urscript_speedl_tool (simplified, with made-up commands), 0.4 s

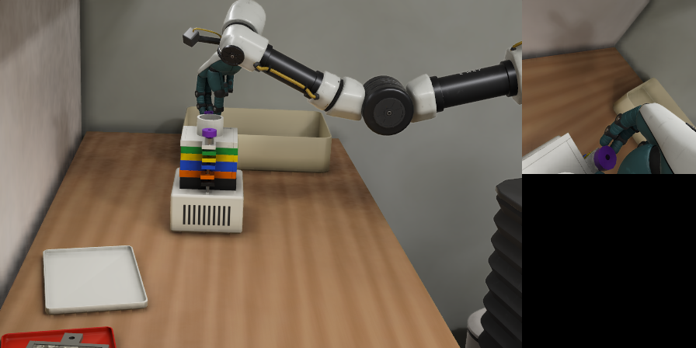R -81 416 1732, 0 100 -1, -45 1 89, 28, tips 14 26 124, 23 70 126, 6 69 125, -9 40 62, -21 39 57. Base. Camera 623, 1 30 95, 100 -5 0

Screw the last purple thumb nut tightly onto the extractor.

speedl(in_tool([-0.003, 0.001, 0.001, 0.00, -0.01, -1.91]), a=5)
rq_move(172)
set_thumb([0.001, -0.004, 0.000])
set_index([0.000, 0.000, 0.000])
set_middle([0.000, 0.003, 0.000])
set_ring([0.000, 0.000, 0.005])
set_little([-0.001, 0.001, 0.005])
set_base([0.000, 0.000, 0.000])
